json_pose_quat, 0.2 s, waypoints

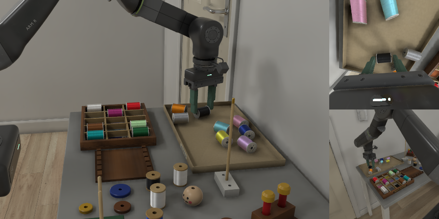R 706 53 37, -1 0 -100, -93 -36 1, 51. Base. Camera 357 -985 471, 20 90 -38, 98 -22 1
{"arm": {"position": [0.706, 0.053, 0.037], "rotation": [0.002, 0.823, -0.568, -0.002], "gripper": 0.051}, "base": [0.000, 0.000, 0.000]}

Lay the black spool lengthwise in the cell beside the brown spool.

{"arm": {"position": [0.705, 0.053, 0.037], "rotation": [0.000, 0.822, -0.570, 0.000], "gripper": 0.039}, "base": [-0.001, 0.000, 0.000]}
